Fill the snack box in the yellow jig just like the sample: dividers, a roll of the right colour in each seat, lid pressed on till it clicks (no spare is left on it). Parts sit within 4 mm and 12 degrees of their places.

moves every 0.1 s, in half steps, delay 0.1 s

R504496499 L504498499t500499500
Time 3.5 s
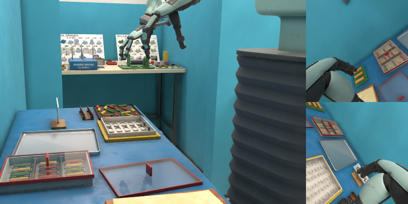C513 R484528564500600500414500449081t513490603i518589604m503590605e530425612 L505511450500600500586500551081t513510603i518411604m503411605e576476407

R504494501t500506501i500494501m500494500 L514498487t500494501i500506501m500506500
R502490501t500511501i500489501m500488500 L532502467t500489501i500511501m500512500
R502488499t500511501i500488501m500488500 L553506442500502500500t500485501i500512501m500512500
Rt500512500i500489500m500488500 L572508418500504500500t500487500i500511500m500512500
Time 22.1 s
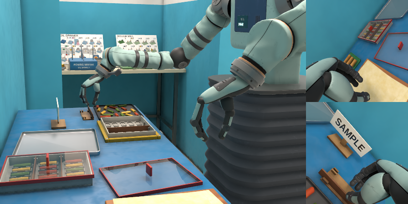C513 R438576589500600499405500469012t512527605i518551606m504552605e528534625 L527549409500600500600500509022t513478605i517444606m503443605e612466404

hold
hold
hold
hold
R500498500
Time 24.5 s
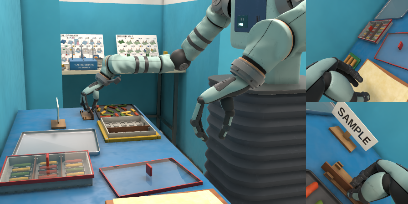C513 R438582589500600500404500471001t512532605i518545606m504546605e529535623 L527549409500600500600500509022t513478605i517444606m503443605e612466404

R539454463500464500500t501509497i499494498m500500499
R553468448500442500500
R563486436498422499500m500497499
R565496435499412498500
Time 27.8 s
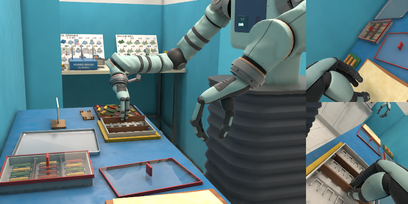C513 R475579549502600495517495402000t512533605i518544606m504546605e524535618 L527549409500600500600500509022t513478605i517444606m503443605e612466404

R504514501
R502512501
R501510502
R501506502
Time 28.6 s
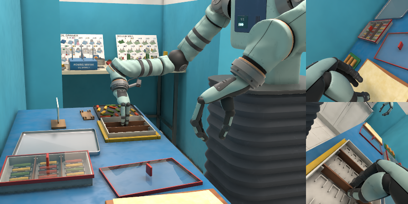C513 R475584549502600495517495402000t512533605i518544606m504546605e526536617 L527549409500600500600500509022t513478605i517444606m503443605e612466404

R502500501t500502500i500499500m500499500
Rt500499500i500501500m500501500
R501498502t500499500m500502500
R501496502t500498500i500504501m500502500
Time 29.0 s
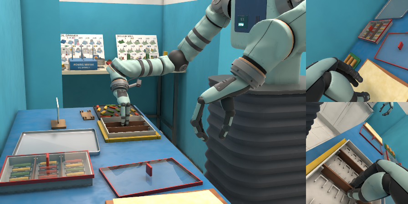C513 R475584549502600495517495402001t512531605i518544606m504546606e526536617 L527549409500600500600500509022t513478605i517444605m503443605e612466404

R501494502t500498500i500504500m500503500
R501490502t501495500i500509500m500506500
R501484502t501496499i500510500m500504500
R502466501t501498499i500508500
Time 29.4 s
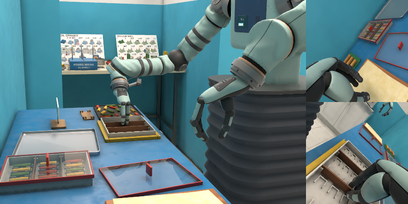C513 R475583549502600495517495402009t512528605i518548607m504551605e526536617 L527549409500600500600500509022t513478605i517444605m503443605e612466404

R499448504499504502500i500502499
R495438528500522500500
R489438555501544498500e524486556
R486458577501564498500e545494564
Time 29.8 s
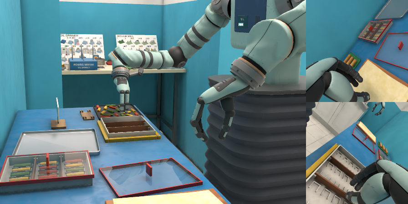C513 R474572553501600496505496400012t513527604i518552605m504552605e525533623 L527549408500600500600500509022t513478605i517444605m503443605e612466404

R482484590502576499500e558500563 L503496503
R481496594502580499500e562502554
R479498594502582499500e561504541
R479498594504582499500e558506530
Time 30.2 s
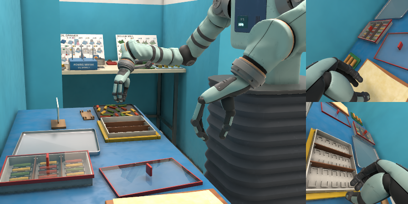C513 R470568572500600497450497413012t513527604i518552605m504552605e537532636 L527549409500600500600500509022t513478605i517444605m503443605e612466404

R481500594504582499500e551508520
R481498596504580501500e543512509
R479498594504574501500
R483500578504550501500
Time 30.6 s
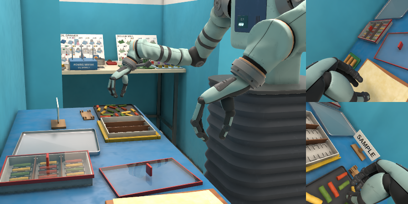C513 R466568593500600499410499457012t513527604i518552605m504552605e548534641 L527549409500600500600500509022t513478605i517444605m503443605e612466404

R489500557502522501500
R496498532502508501500
hold
R501498502
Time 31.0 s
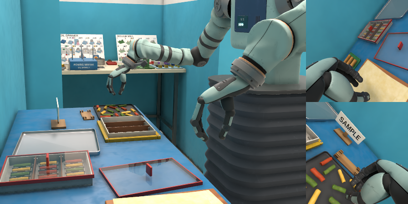C513 R463568603500600500404500474012t513527604i518552605m504552605e551533643 L527549409500600500600500509022t513478605i517444605m503443605e612466404

hold
hold
Re493480519
Re484456537
Re481446540
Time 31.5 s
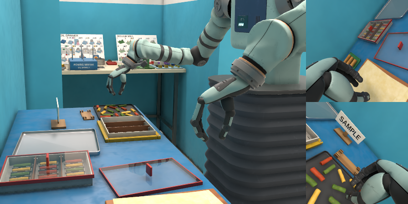C513 R463568603500600500404500474012t513527604i518552605m504552605e550532644 L527549409500600500600500509022t513478605i517444605m503443605e612466404

Re481450534
hold
hold
hold
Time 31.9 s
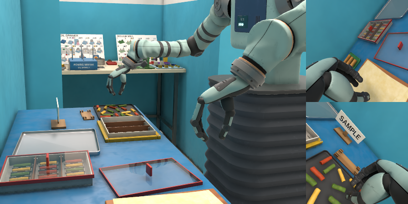C513 R463568603500600501404500474012t513527604i518552605m504552605e547523651 L527549409500600500600500509022t513478605i517444605m503443605e612466404

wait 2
Rt500495501i500507501m500497497
Rt499483502i498519502m501487486
Rt500471501i497530500m501483470
Rt500468498i496530497m501489464
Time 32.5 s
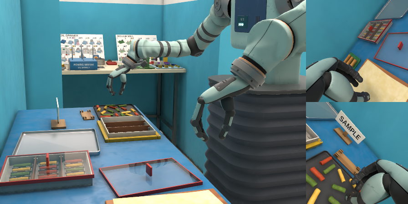C513 R463568603500600500404500474018t513522605i518559607m504547601e547523651 L527549409500600500600500509022t513478605i517444605m503443605e612466404

Rm500498474
Ri497509497m501500488
Rm500500496
Rt500498499i499501500m501500497
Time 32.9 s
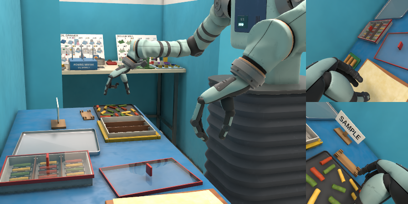C513 R463568603500600500404500474058t513492604i514588604m505536566e547523651 L527549409500600500600500509022t513478605i517444606m503443605e612466404

hold
Rt500499500
hold
hold
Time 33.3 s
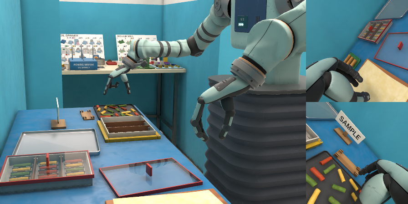C513 R463568603500600500404500474061t513490603i512589604m506536563e547523651 L527549409500600500600500509022t513478605i517444606m503443605e612466404

R499498498t500509501i500497501
R495500497500502500500t500512501i500491501
R491502494500504500500t500512501i500489501
R488504493500508500500t500512500i500488500
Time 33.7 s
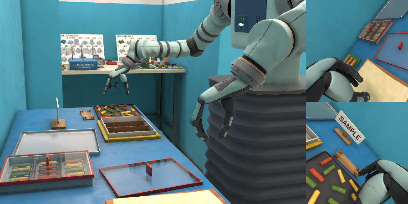C513 R462569603500600500403500474052t513496604i513585605m506536563e546523650 L527549409500600500600500509022t513478605i517444606m503443605e612466404

R486504492500512500500t500512500i500488500
R485506488500516500500t500513500i500487500
R479508486500520500500t500512500i500487500
R477510486500524500500t500510500i500488500
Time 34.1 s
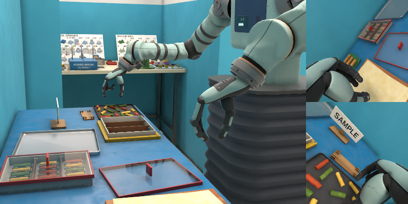C513 R459570600500600500401500483030t513511605i513569605m506536563e543527646 L527549409500600500600500509022t513478605i517444606m503443605e612466404

R477512484499526502500t500508500i500489500
R477516484499526502500t500507500i500495500
R479520486500524500500t500503500i500496500
R482520489500524500500i500499500
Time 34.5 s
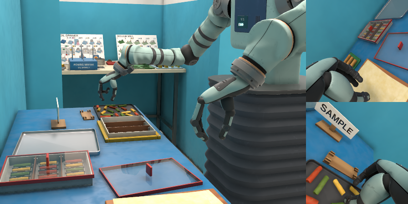C513 R453574597500600500400500502013t513521605i513556605m506536563e539532637 L527549409500600500600500509022t513478605i517444605m503443605e612466404

R489520493499520502500t501508498i502490498m500500499
R493520494499516502500t500502500i500499500m499500500
R499520498500512500500t501508498i501493498m500500499
R502516501500508500500t500498501i499504501m500501500
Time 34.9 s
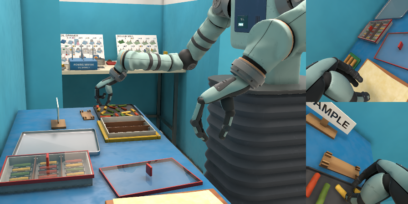C513 R450579595500600499401500517004t513526604i514551604m506536562e537536630 L527549409500600500600500509022t513478605i517444605m503443605e612466404

R502512501i499503501
R501508502m500500501
hold
hold
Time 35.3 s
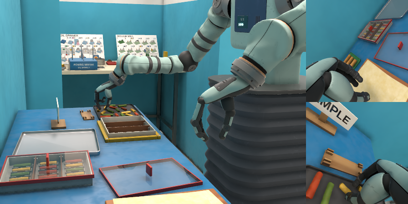C513 R450582594500600499402500521008t513525605i513554605m506537562e537538629 L527549409500600500600500509022t513478605i517444606m503443605e612466404

R501498502
hold
R502500501
R500508500502498501500
R499514502
R501512502
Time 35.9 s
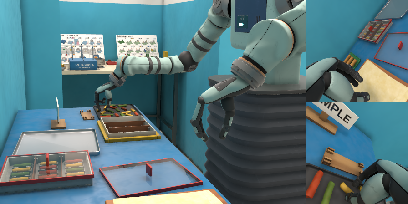C513 R450584595500600500402500520008t513525605i513554606m506537563e537538628 L527549409500600500600500509022t513478605i517444606m503443605e612466404

R502508501
R502504501
hold
hold
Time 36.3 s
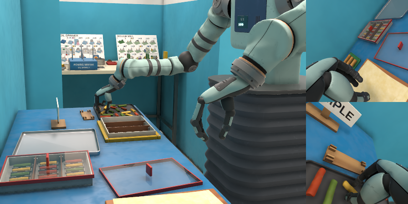C513 R450586595500600500402500520008t513525605i513554606m506537563e537538628 L527549409500600500600500509022t513478605i517444605m503443605e612466404

hold
Rt500506500i501494500
hold
Rt500506500i501493500
R502502501t500506500i501493500
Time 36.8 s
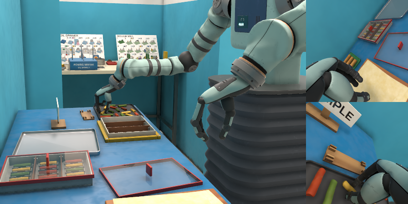C513 R450586595500600500402500520003t513528605i513551606m506537563e537538628 L527549409500600500600500509022t513478605i517444605m503443605e612466404

Rt500502499i501497499m500500499
Ri501497498
R502502501m500500498
R502498501i500498498
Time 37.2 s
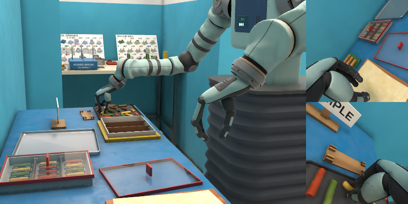C513 R450586595500600500402500520001t513529605i513549607m506537562e537538628 L527549409500600500600500509022t513478605i517444606m503443605e612466404

R502494501
R502490501
R501478502
R503460503
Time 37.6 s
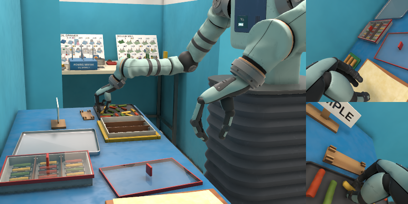C513 R450585594500600500402500520002t513529605i513549606m506537561e537538628 L527549409500600500600500509022t513478605i517444605m503443605e612466404

R514452487499496496500e494490509
R534454457500488492500
R553464433501482488500
R566482416500480484500
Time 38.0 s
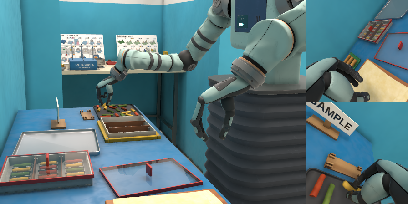C513 R453576590503600500401503516002t513529605i513549606m506537561e537537629 L527549409500600500600500509022t513478605i517444606m503443605e612466404

R570494409501478480500
R572498407501476480500
R572498407499476479500e495518457
R572498407499476479500
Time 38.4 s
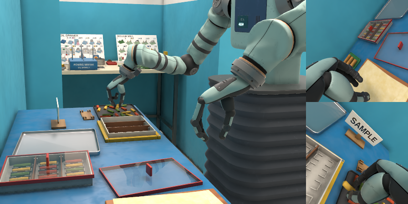C513 R468574571515599503401515499002t513529605i513549606m506537561e538541622 L527549408500600500600500509022t513478605i517444605m503443605e612466404

R572502409501476482500
R571506411501478482500
R558518429500482485500
R534534457498490491500
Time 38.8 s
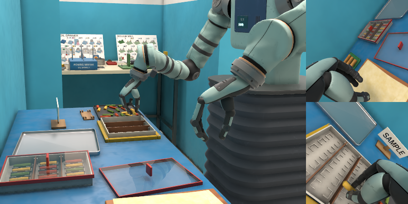C513 R484575551528596507406529483002t513529605i513549606m506537561e537545610 L527549409500600500600500509022t513478605i517444605m503443605e612466404

R517540482499496496500
R509532496
R505518503
R503506505
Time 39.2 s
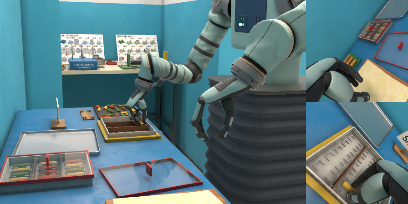C513 R489583545532594509408533478002t513529605i513549606m506537561e539547607 L527549408500600500600500509022t513478605i517444605m503443605e612466404

R501500502
hold
hold
R503502503t500501500i500499500
R503506505t499500500i500499500
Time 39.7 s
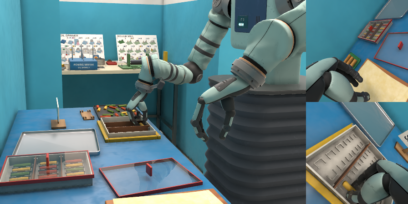C513 R490584545532594509408533478002t513529605i513549606m506537561e539547607 L527549408500600500600500509022t513478605i517444606m503443605e612466404

R501504504t500499500i500501500
R501502502t500498500i500502500
Rt501498500i500504500
R501498502t500497500i499505500
